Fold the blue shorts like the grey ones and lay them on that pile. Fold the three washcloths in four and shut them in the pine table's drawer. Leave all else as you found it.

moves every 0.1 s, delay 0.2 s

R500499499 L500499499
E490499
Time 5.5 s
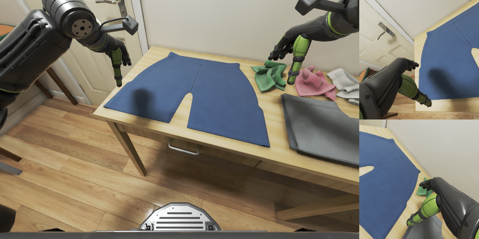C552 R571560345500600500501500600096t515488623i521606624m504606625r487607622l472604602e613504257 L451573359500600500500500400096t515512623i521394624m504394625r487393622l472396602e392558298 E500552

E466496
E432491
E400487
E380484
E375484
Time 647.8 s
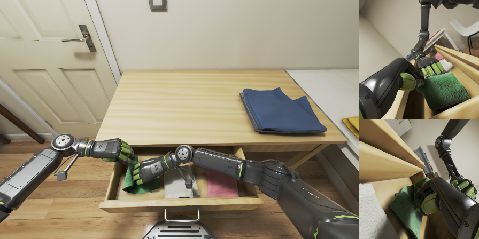C549 R460658307449585513424462447015t515532625i521564625m504560626r487560622l473566609e570611288 L449637316556583504417556502000t516460626i522446627m501449627r487453622l472451610e381601248 E500549

Rt500505500i500495500m500494500r500494500l500494500
Rt500505500i500495500m500494499r500494499l500494500
Rt500505500i500495500m500494499r500494499l500494500
Rt500505500i500495500m500495500r500495500l500494500
Rt500506500i500495500m500497500l500494500
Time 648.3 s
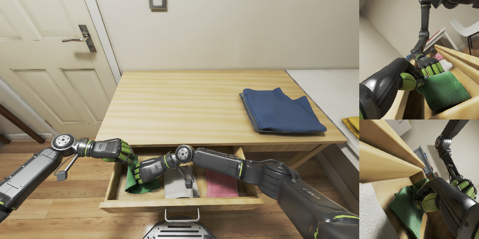C549 R460658307449585513424462447000t515540625i521555626m504549625r487550621l472556610e570611288 L449637316556583504417556502000t516460626i522446627m501449627r487453622l472451610e381601248 E500549

Rt500506499i500494499l500495500
hold
Rt501516494i499491497m501495498
Rt503528486i498484493m501492495
Rt505537479i498479489m501489493
Rt505535480i499478489
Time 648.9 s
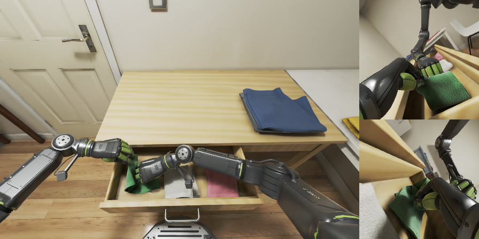C549 R460658307449585513424462447000t515544625i521552626m504547626r487547622l472549610e570611288 L449637316556583504417556502000t516460626i522446627m501449627r487453622l472451610e381601248 E500549

hold
hold
hold
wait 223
R502500498 L503500499
R503500498500499501500 L505501500
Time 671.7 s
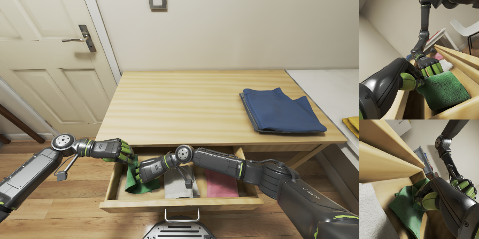C549 R460658307449585513424462447000t516547624i522553626m506546625r487547622l472549610e570611288 L449637316556583504417556502000t516460626i522446627m501449627r487453622l472451610e381601248 E500549

R505500497 L507503500
R506501496500498500500 L508504500
R506501495 L508504500e501501502
R506501496500498500500 L508504500
R506501496500498500500 L508505500
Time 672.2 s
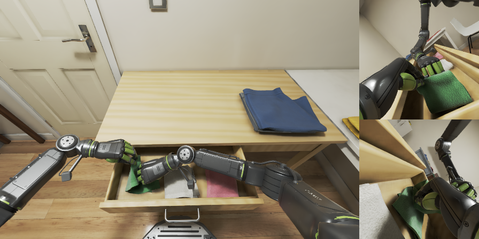C549 R462659306448584512426462445000t516547624i522553626m506546625r487547622l472549610e571612287 L452639317556583504417556502000t516460626i522446627m501449627r487453622l472451610e383603249 E500549

R507501496500498500500 L508505499
R507500495500498500500 L508505499
R507500495500498500500 L508505500
R507500495500498500500 L508506500
R507500495500498500500 L508506500
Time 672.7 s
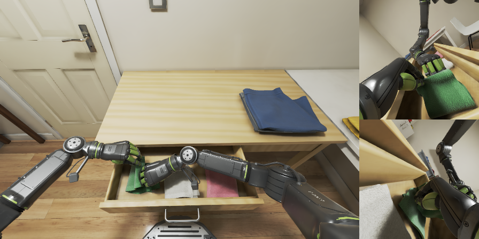C549 R465660304448585510428462443000t516547624i522553626m506546625r487547622l472549610e573612286 L456642317556583504417556502000t516460626i522446627m501449627r487453622l472451610e384604250 E500549

R507500496500498500500 L507505500
R507500496500498500500 L506504500
R505499497 L504503500
R503499497 L503502500
R502499498
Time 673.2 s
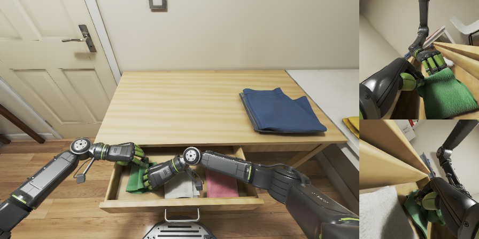C549 R469660302447585508430462440000t516547624i522553626m506546625r487547622l472549610e576612285 L459645317556583504417556502000t516460626i522446627m501449627r487453622l472451610e387607251 E500549

L502499499
hold
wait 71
R504499500501499500500t504528484i498481491m499492495r500502500l500502500
R507498500t501509494i499495497m499504499r500507500l499509501
R510496500t500486500i500510499m499520502r500517500l499521501
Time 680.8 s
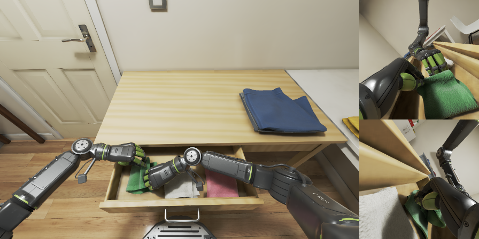C549 R469660301447585508430462440000t515547624i521553626m506546625r487547622l472549610e576612285 L460646318556583504417556502000t516460626i522446627m501449627r487453622l472451610e387607251 E500549

R512495500t500477502i500514500m499520501r500519500l500518500
R513495501499501500500t500479502m500515500l501510499e511494500
R512494501498503499500i500508500m500507499r500508500l501505499
R511493501498504499500l501503499
R511493501498504499500
